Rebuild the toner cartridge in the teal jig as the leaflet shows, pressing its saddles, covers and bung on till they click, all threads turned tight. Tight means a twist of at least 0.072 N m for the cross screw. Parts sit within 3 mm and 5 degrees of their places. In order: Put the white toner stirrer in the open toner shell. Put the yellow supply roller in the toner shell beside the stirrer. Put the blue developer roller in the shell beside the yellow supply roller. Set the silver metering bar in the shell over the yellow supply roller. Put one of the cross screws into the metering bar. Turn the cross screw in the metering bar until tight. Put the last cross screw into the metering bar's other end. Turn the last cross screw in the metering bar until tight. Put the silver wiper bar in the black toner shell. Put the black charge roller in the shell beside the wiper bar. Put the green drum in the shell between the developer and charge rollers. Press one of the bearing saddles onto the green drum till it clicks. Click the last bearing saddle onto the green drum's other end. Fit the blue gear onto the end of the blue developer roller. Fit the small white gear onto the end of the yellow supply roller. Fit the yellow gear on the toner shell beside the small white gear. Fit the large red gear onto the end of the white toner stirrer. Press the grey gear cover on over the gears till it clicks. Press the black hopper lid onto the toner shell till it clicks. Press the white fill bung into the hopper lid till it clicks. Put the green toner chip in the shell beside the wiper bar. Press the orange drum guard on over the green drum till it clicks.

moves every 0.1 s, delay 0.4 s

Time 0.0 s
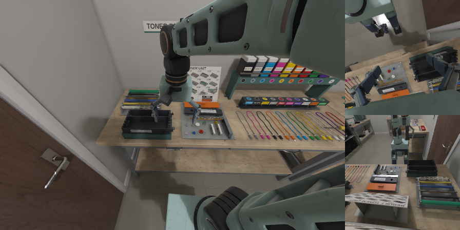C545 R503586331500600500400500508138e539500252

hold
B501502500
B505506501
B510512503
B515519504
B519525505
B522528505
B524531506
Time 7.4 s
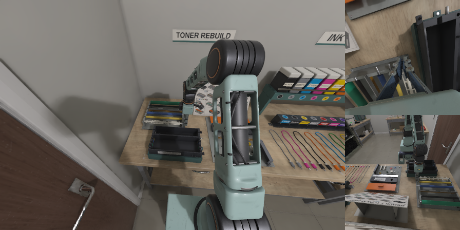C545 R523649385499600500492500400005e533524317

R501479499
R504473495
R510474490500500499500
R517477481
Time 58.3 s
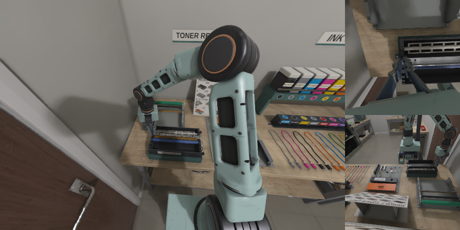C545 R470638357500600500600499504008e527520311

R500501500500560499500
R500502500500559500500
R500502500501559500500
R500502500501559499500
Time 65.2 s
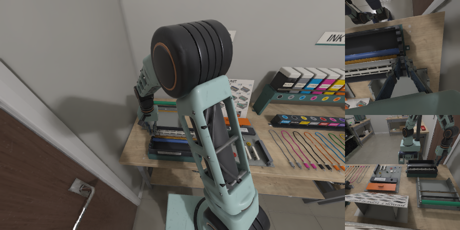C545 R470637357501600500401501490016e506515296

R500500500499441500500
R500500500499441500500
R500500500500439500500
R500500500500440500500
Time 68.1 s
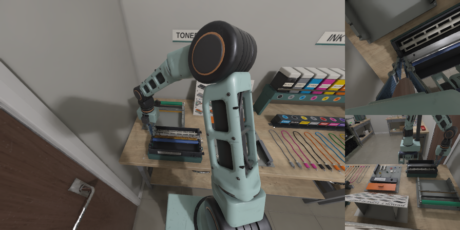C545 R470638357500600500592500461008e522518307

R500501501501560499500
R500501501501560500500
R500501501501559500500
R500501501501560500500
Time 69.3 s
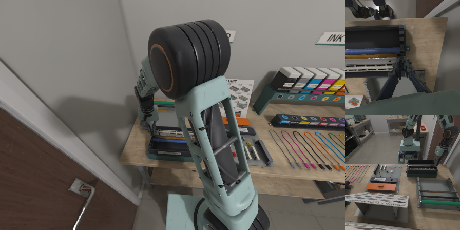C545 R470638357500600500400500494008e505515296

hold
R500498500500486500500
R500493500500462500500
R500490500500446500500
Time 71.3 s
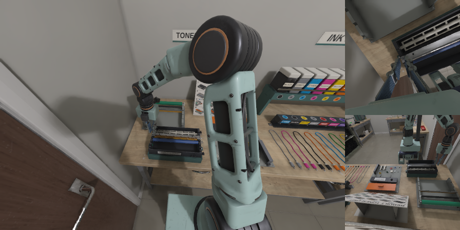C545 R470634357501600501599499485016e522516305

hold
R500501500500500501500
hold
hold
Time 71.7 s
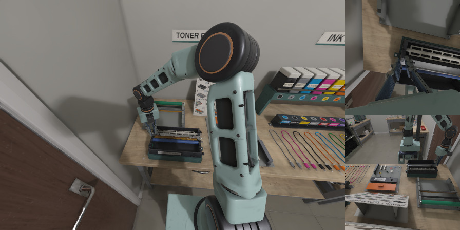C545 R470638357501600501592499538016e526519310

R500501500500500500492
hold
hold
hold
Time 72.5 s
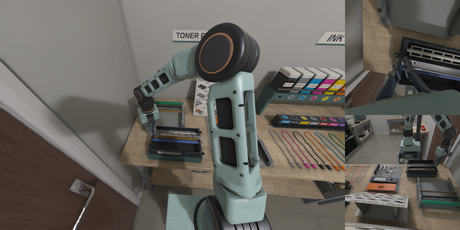C545 R470638357500600501592500539008e526519310

R500500500501560500500
R500500500501560500500e484496488
R500500500500560500500
R500500500500560500500
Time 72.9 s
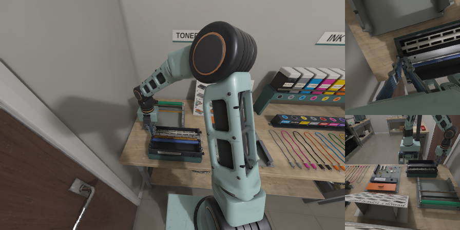C545 R470638357501600500598500481008e523518308

R500500500501561499500
R500500500501560499500
R500500500500559500500
R500500500500560500500
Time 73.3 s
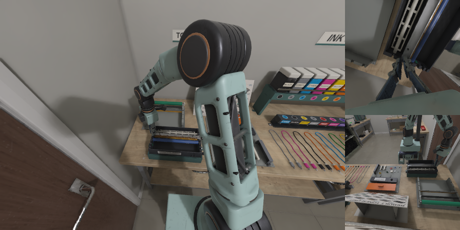C545 R470638357500600500547500412008e517516303

R500500500501559500500
R500500500501561500496
R500500500500559500500
R500500501500560500500
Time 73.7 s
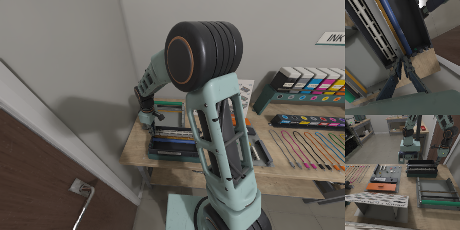C545 R470638357500600500461500408008e511515300

R500500501501546500509
R500500500501522500500
R500500500500506500510
R500500500500500500507
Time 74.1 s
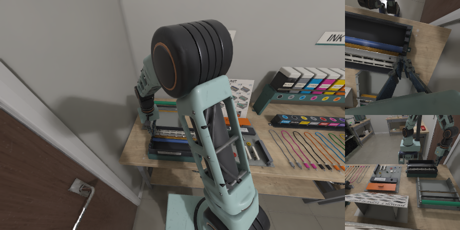C545 R470638357500600500403500474008e506515296

hold
hold
R500498500499487499500e499500500
R500493500499463499500
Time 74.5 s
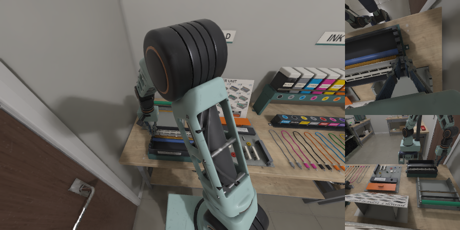C545 R470638357500600500400500505018e504515295

R500490500500446500500
R501490500500441501500
R500493500499440500500
R499497501499440500500
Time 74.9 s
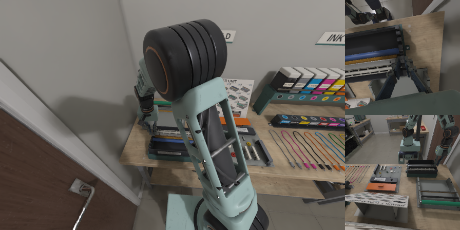C545 R470637357501600500401501489015e504515295

R499499500500441500500
R500500500500439500500
R500500500499441500500
R500500500499441500500
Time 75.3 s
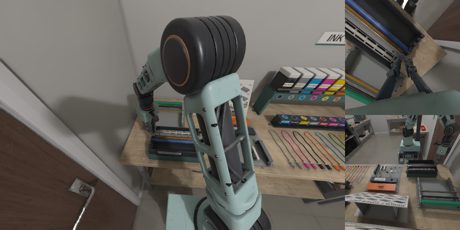C545 R470634357500600500444501417015e510514296

R500500500500439500500e509501506
R500501499500440500500
R500501499499441500500
R500500500499441500500
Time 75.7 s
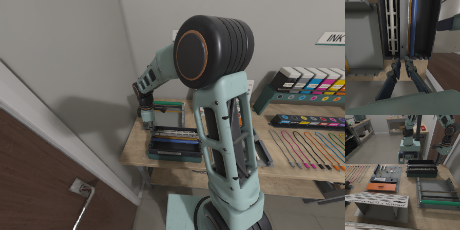C545 R470634357500600500530500404015e515514300

R500502501500441500500
R500506500500441500500
R500510500499453500500
R500511500499477500500
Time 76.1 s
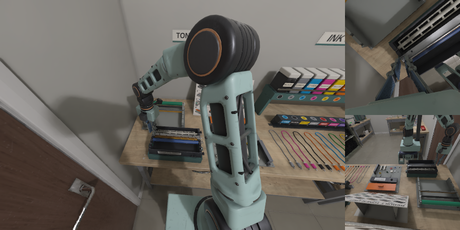C545 R470634357501600500593499464015e520515303

R500508500500494500500
hold
hold
hold
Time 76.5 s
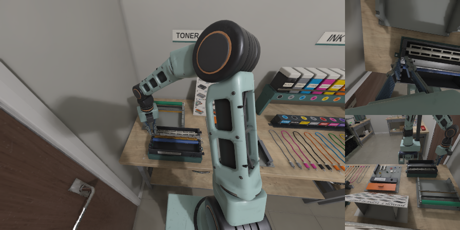C545 R470637357501600500593499537015e524518308

R500501500500500500492
hold
hold
R500500500
R500500500500506500500
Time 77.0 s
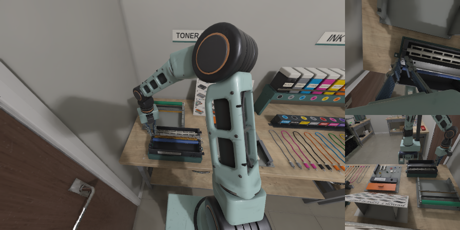C545 R470638357501600500592499538015e524518309

R500500500500528500500
R500501500501549500500
R500501500501558500500e485495488
R500501500501560500500
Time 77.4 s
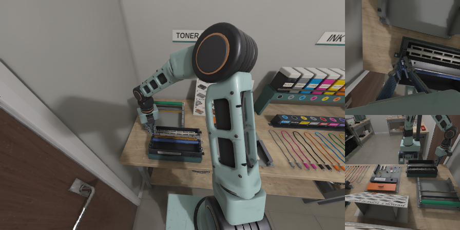C545 R470638357501600500593499537008e524518309

R500501500500559500500
R500501500500560500500
R500500500500560500500
R500500500501559499500
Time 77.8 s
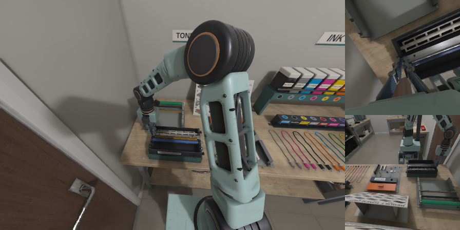C545 R470638357500600501595500468008e520517306

R500500500501559499500
R500500500501560500500
R500500500501560500500
R500500500500560500500e485500490
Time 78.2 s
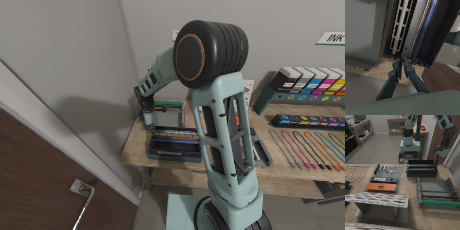C545 R470638357500600500534500406008e515516302

R500500500500560500500
R500500500501559500500
R500500500501560500500
R500500500500554500500
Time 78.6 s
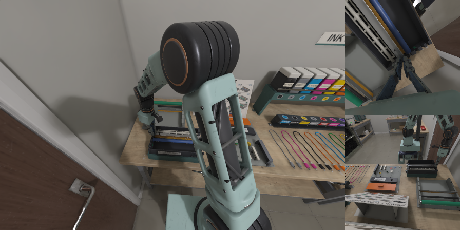C545 R470638357500600500448501415008e510515299

R500500500500532500500
R500500500500511499507
hold
R500500500500500500500
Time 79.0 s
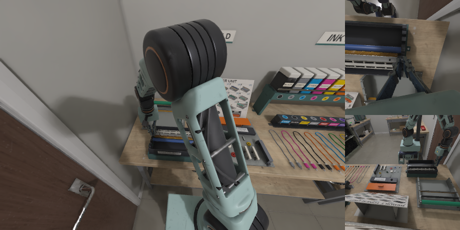C545 R470638357500600500401500486008e504515295

hold
R501499500500494500500
R500495500500472500500
R500490500500451500500
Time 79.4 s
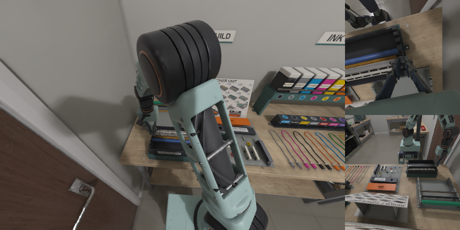C545 R470638357501600500400501505015e502516294

R500489500500442500500
R500492500499441500500
R499495501499440500500
R500498501499441500500
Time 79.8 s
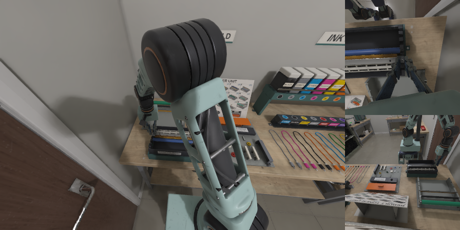C545 R470636357500600500403500477015e503515294

R500500500500440500500
R500501499500440500500e508500505
R500500499499440500500
R500500500499440500500
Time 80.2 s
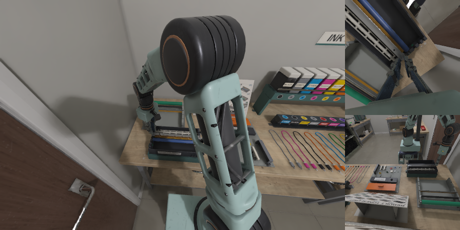C545 R470633357500600500456500410015e510514296

R501500501500440500500
R500500500500440500500
R499500499499440500500
R500502500499440500500
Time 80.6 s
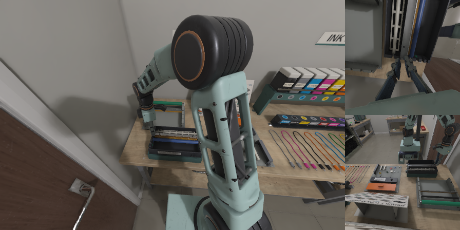C545 R470633357501600500543500410015e514514299

R500506501500440500500
R500509500500445500500
R500510500499468500500
R500509500500489500500e499503504
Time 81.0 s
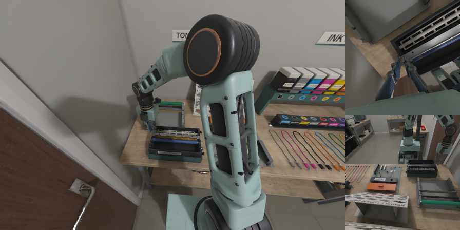C545 R470633357501600500597499476015e519515303

R500506500e497500500
Re499500499
hold
hold
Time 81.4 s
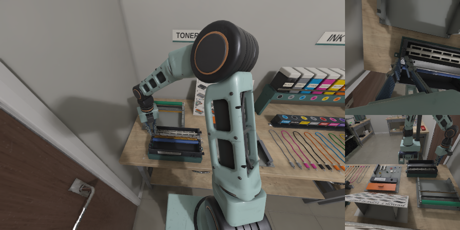C545 R470637357501600500592499538015e523518308

R500501499499500500493
hold
hold
hold
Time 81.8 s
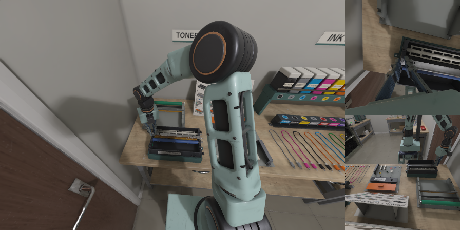C545 R470638357501600501592499538015e523518308

R500500500501506500500
R500500501501528500500
R500500501500549500496
R500500501500558500500
